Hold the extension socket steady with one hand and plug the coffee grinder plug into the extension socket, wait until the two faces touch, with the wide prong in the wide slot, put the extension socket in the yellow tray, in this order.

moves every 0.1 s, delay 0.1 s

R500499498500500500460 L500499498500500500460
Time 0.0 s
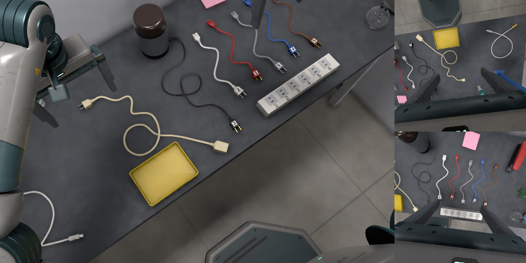C570 R546677400500600500582500558128e617646371 L436663330500600500419500442128e425628252

R499501494500500500460 L506503498499498499460
R497506488499500499460e500496499 L516509498498496496460e503498503
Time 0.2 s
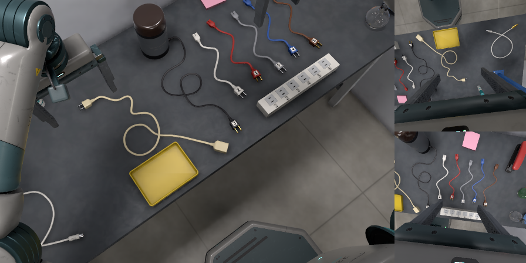C570 R546677400500600500582500558093e617646371 L436663330500600500419500442114e425628252

R493511479499501499460e503491498 L531519497495493493460e505495504
R491516471498501499467e504487497 L543526497493490490460e508489504
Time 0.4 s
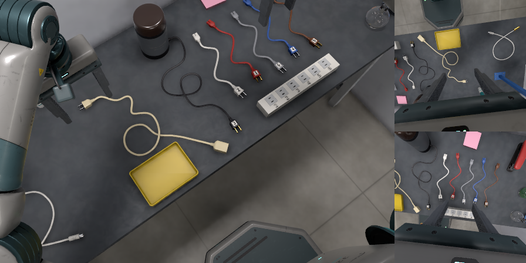C570 R545679398501600499582500558059e618646371 L439665330502600498420501440074e425628253

R489519465498501499500e503485497 L551532496492488488486e507496508
R488522463497501498500e501485496 L554534496491486487500e504507511
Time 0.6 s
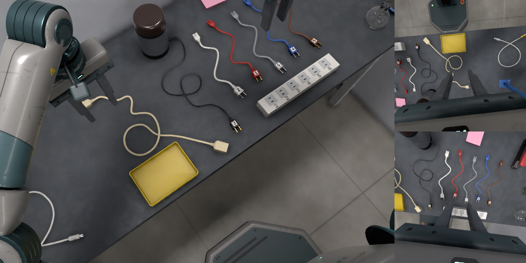C570 R543682393501600499582500557041e619643371 L447670330508599494424502435046e426626253

R488523463497501498500e497489498 L555535496491486487500e502518514
R487523463496501498500e494497500 L555536497491486487500e500524515
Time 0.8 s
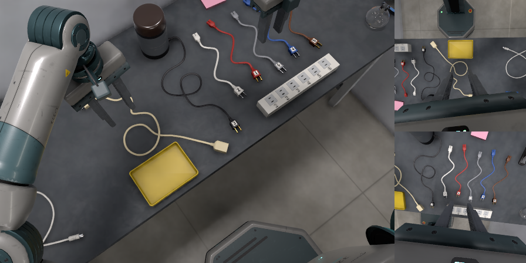C570 R541685387503600497582499557041e620641370 L456676329516598490430504429046e427626254

R488524463496501499500e492504502 L554536497492487487500e499527514
R488524463496501499500 L555536497492487486500e499528515
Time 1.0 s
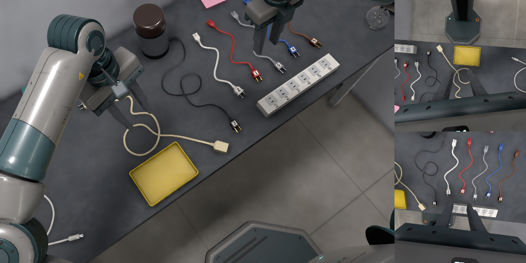C570 R539690381504600495583499556041e619639370 L465682329524596486436505423046e427629256

R489524463497501498500 L554536497492487486500
R488525464497501498500 L553536497491487487500
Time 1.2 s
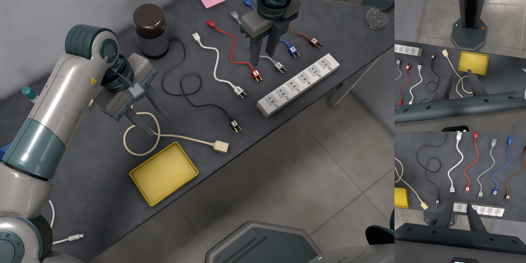C570 R537694375504600493583500556041e618640370 L474689329532593484443506418046e427634258

R489526465497501498500 L552537498491487487500e499539514
R489527466497501499500 L551538498492487488500e499543514
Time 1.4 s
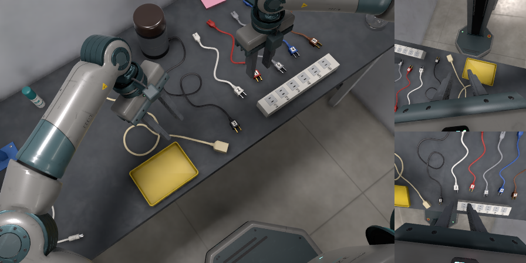C570 R535699369506599492583500555041e616641371 L483695329540590482450505414046e427638260

R489528467497501499500 L550540498492487488500e499544512
R489529467497501499500 L548541498493488488500e500540510
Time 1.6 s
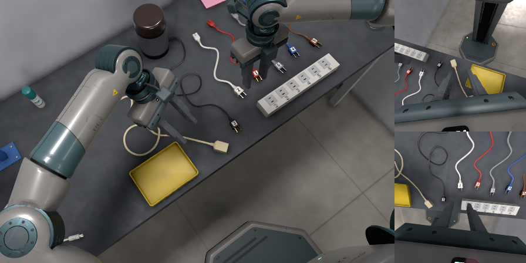C570 R533703364507599490584500555041e614643371 L492702329548586481457504410046e427645263

R491530471498501499500 L544541498494489489500
R492530475498501499500 L537540499495491491500
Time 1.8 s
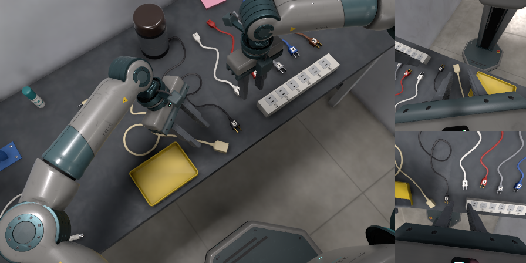C570 R531708358507599489584500554041e612645372 L500709328555581480463502407046e426652264

R495527482 L528537499496493493500
R496522488 L517531499497495495500
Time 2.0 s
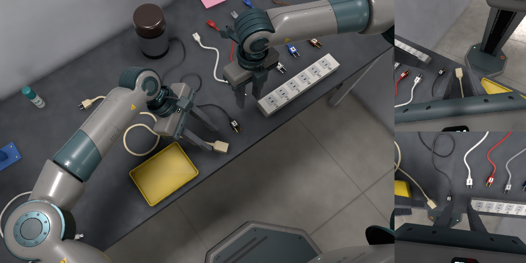C570 R530714354508599488584500554041e609648372 L506716328560578481468501405046e427658265

R499515494 L509521499
L504510499
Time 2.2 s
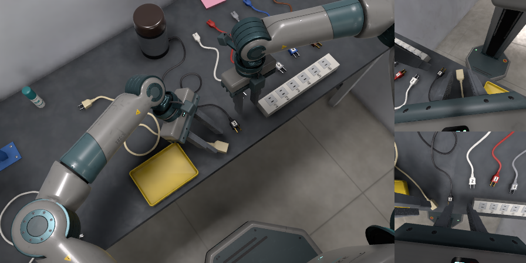C570 R529718353508599487584500554041e608650373 L509721328562576481471500404046e427663266

R500502498
hold
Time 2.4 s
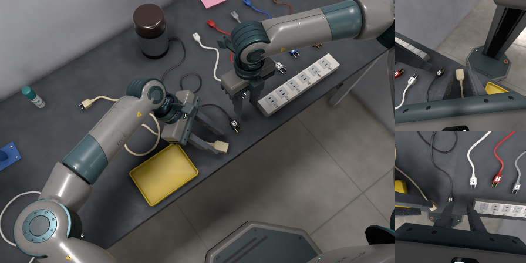C570 R529719352508599487584500554041e608651373 L510723328563575481471500404046e427665266

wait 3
R500498499
R500498498 L500498498
hold
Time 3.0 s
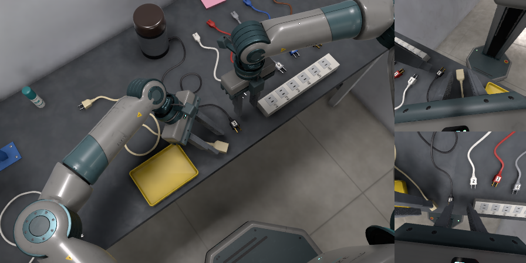C570 R529719352508599487584500554041e608652373 L510723328563575481471500404046e427665266

R500498498
hold
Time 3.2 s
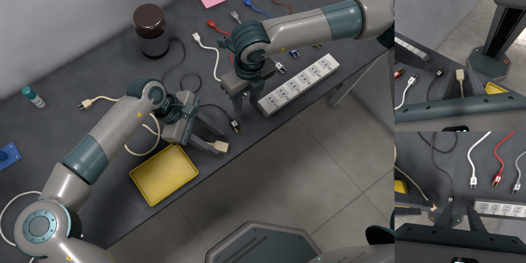C570 R529719352508599487584500554041e608651373 L510723328563575481471500404046e427665266

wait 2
L501504499
L502510499
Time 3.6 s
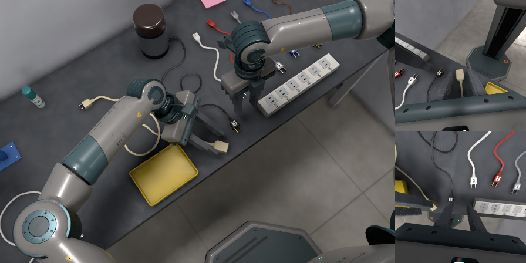C570 R529719352508599487584500554041e608651373 L510723328563575481471500404046e427665266

L503517499
L503521499
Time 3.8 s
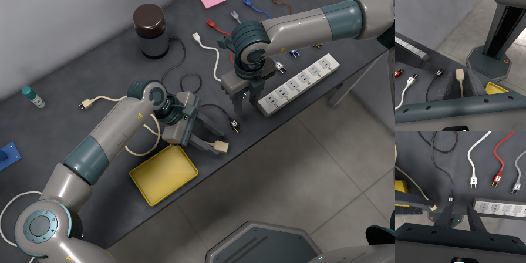C570 R529719352508599487584500554041e608651373 L510725328563575481471500404046e427666266

L503520498
L502515498
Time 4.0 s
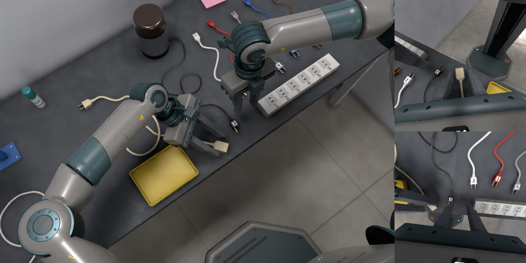C570 R529719352508599487584500554041e608651373 L511729328563575481471500404046e427668267

R500499499 L501508498
hold
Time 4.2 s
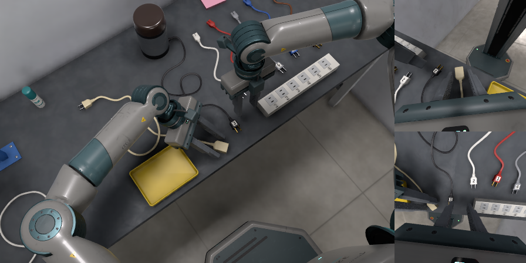C570 R529719352508599487584500554041e608651373 L511731328563575481471500404046e427670267

hold
hold
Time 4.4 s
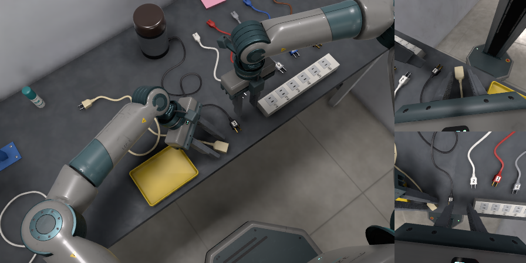C570 R529719352508599487584500554041e608651373 L511732328563575481471500404046e427670267

L500499499500500500460
L500499499500500500460
L500499499500500500462
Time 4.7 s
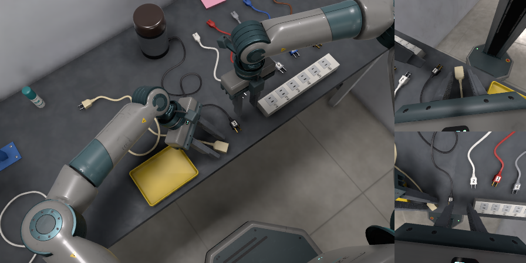C570 R529719352508599487584500554041e608651373 L511732328563575481471500404038e427670267

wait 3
L500498499
R497500496 L500492499500497500500
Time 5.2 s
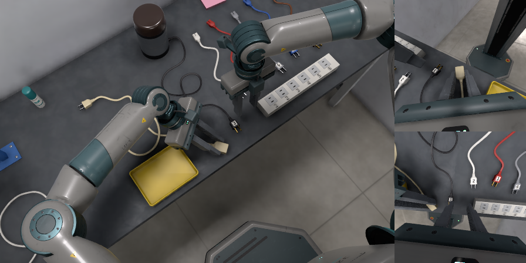C570 R529719352508599487584500554041e608651373 L511732328563575481471500404027e427670267

R493501494e495502501 L500485499500493500500e494488493
R488503490e485501500 L500482499500487500500
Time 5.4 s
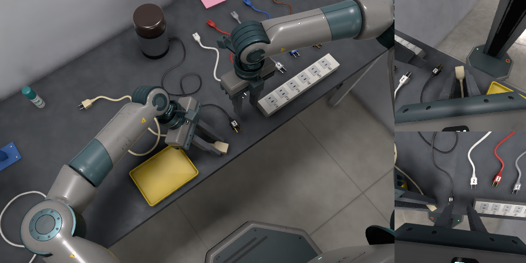C570 R529719352508599487584500554041e608651373 L511731328563575482473500404027e427670267

R485504488e481502500 L500483498500483500500
R483507487e477502499 L500487498500480499500
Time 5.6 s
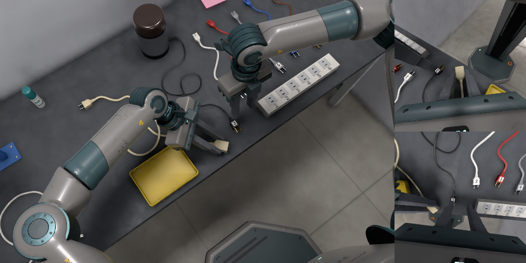C570 R527720350508599487584500554041e606651373 L511728328564576487481500402027e425667265

R484508487 L499490498501479499500
R488509490 L499492498501478499500
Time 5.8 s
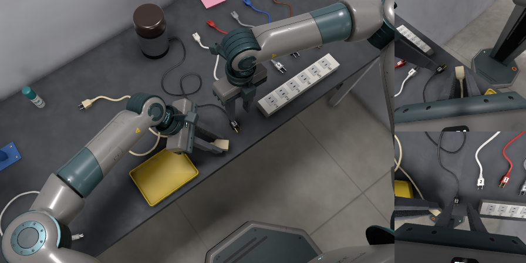C570 R524721348508599487584500554041e603652373 L511726328565576495493500400027e423664261

R493507493 L499493499500478500500
R497505497 L499495499500478500500
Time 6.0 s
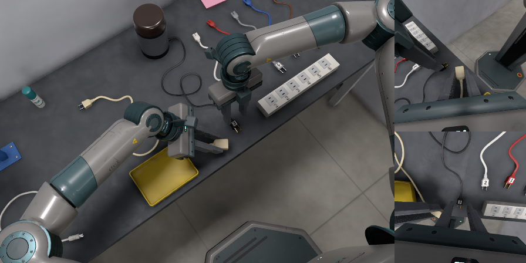C570 R522723347508599487584500554041e600652373 L511725328566575504506500400027e420663257

L499496499500479500500
L499497498500479500500
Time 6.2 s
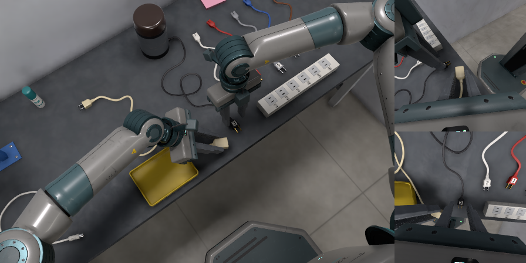C570 R521723346508599487584500554041e599653373 L511724328564576512519500402027e418660253

L498496498500479500500e495474486
L498497498500479500500
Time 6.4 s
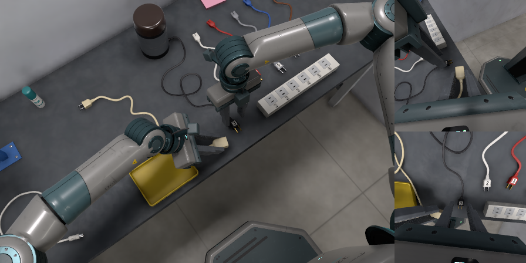C570 R521724346508599487584500554041e599653373 L510724328562575520531500405027e416657250

R501499499 L498497498500479500500
L498498498500480500500
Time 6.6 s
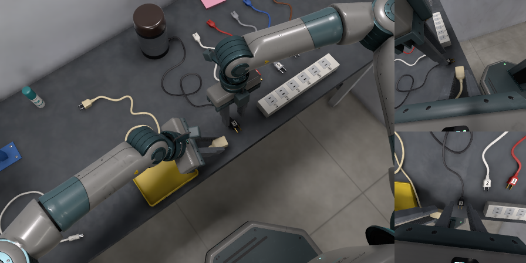C570 R521724346508599487584500554041e599653373 L510723328559576528542500409027e415651248

L498498498500482500500
L498499498500485500500
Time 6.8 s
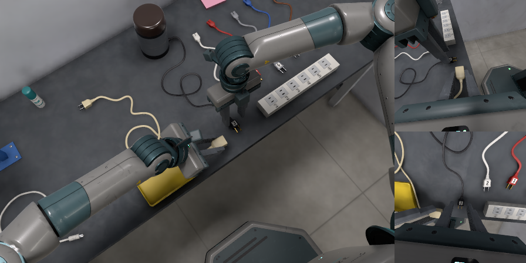C570 R521724346508599487584500554041e599653373 L509723328556575535553500415027e416645246

L499499498500489500500e507478501
L500499498500493500500
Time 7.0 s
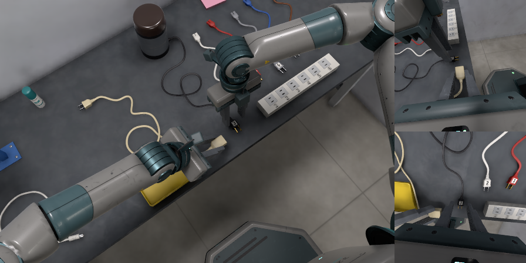C570 R521724346508599487584500554041e599653373 L509723327553575539560500420027e417640246

hold
hold
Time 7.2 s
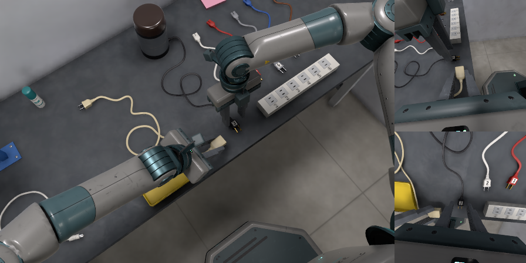C570 R521724346508599487584500554041e599653373 L509723327551575542563500422027e418637246

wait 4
L501500499
hold
hold
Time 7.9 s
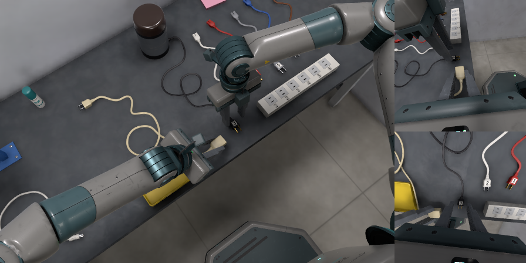C570 R521724346508599487584500554041e599653373 L509723327551575542563500423027e418636246

hold
R501504499
R501510500
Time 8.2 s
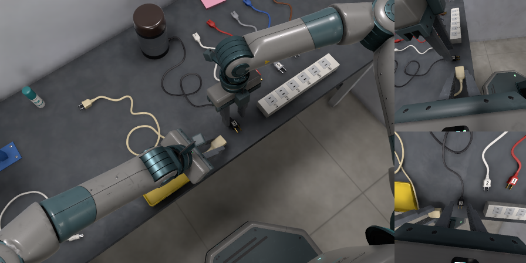C570 R521724346508599487584500554041e599653373 L509723327551575542563500423027e418636246

R502519500
R501523500
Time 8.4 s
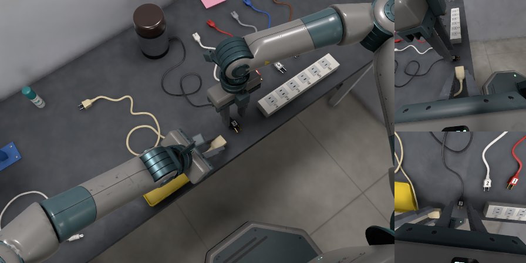C570 R521725346508599487584500554041e599654373 L509723327551575542563500423027e418636246

R501522500
R501516500
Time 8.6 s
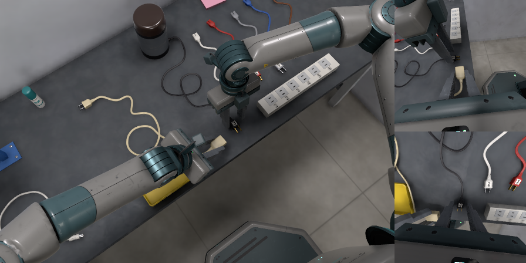C570 R522729347508599487584500554041e599656373 L509723327551575542563500423027e418636246

R500509499
hold
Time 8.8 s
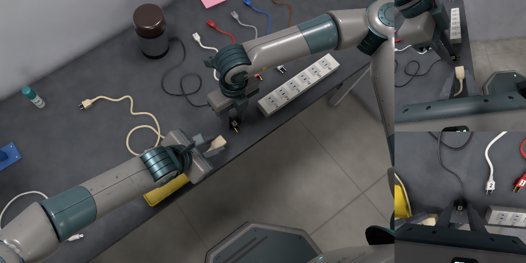C570 R522732347508599487584500554041e599658373 L509723327551575542563500423027e418636246

hold
hold
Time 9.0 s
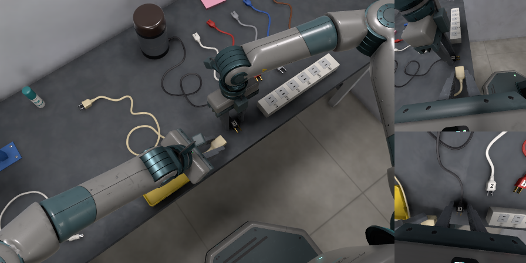C570 R522734347508599487584500554041e599659373 L509723327551575542563500423027e418636246

R501499499500500500460
hold
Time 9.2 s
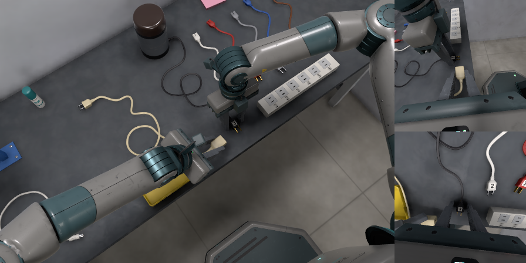C570 R522734347508599487584500554041e599659373 L509723327551575542563500423027e418636246

hold
hold
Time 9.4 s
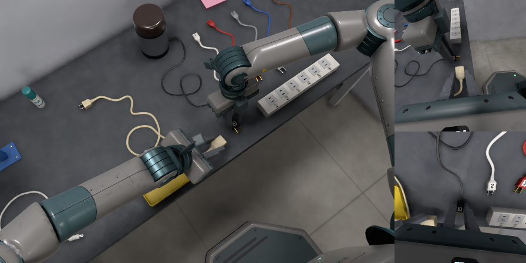C570 R522734347508599487584500554021e599659373 L509723327551575542563500423027e418636246

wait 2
R500498499500501500500
R501493499500504500500
R501487498500508500500
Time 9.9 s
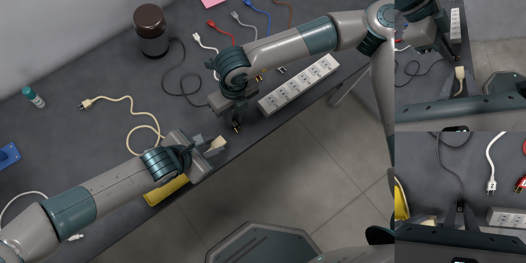C570 R522733347508599487585500553021e599659373 L509723327551575542563500423027e418636246

R502485497500514500500
R502486496500519500500
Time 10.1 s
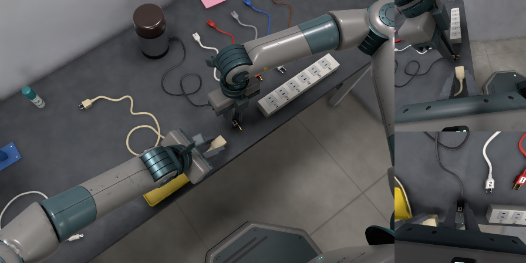C570 R522731346507599487587500549021e600658373 L509723327551575542563500423027e418636246

R502488496500522500500e509492500
R503490496500523500500e509493500
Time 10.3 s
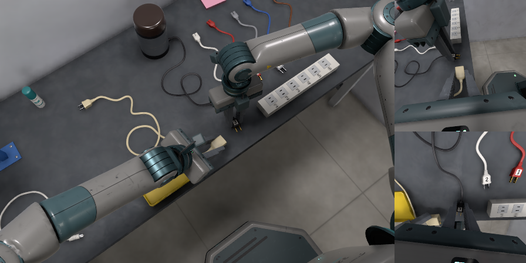C570 R522729346506599486592500538021e601657373 L509723327551575542563500423027e418636246

R503492496500523500500e509494500
R503494495500522500500e509496500
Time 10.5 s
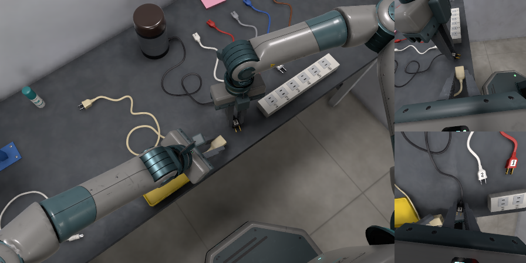C570 R523728345504599485597500525021e602655373 L509723327551575542563500423027e418636246

R502495495500522500500
R502495495500522500500
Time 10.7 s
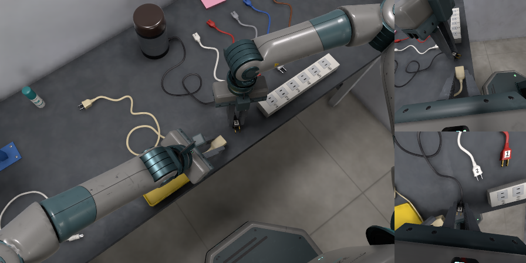C570 R523727345502599485599500512021e604654373 L509723327551575542563500423027e418636246

R502495496500523500500
R502495496500523500500
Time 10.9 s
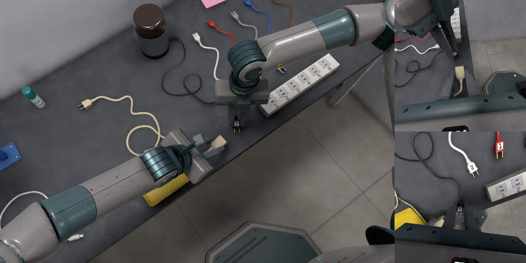C570 R523726344500599485600500499021e606654373 L509723327551575542563500423027e418636246

R502496495500523500500
R501497495500523500500
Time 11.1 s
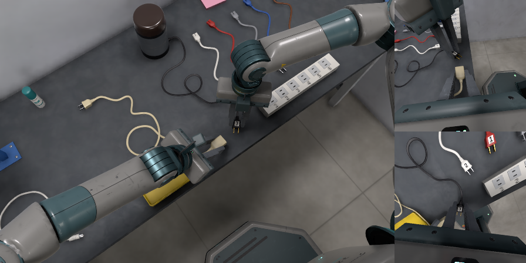C570 R524725344498599485599500485021e607653373 L509723327551575542563500423027e418636246

R501497495500523500500
R501497495500522500500e505494499
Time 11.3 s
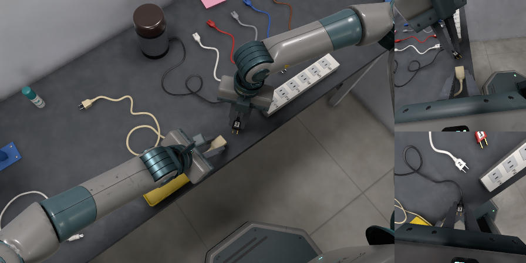C570 R524725343496599486596500472021e608653373 L509723327551575542563500423027e418636246

R501497495500522500500
R501497495500522500500
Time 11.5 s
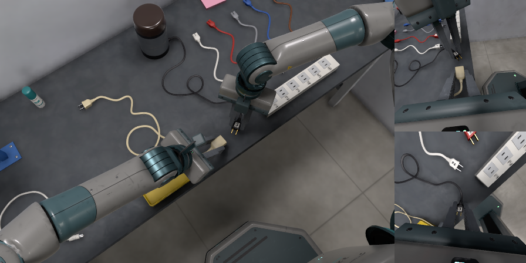C570 R524725342494599486591500459021e610652373 L509723327551575542563500423027e418636246

R500497494500523500500
R500498494500523500500
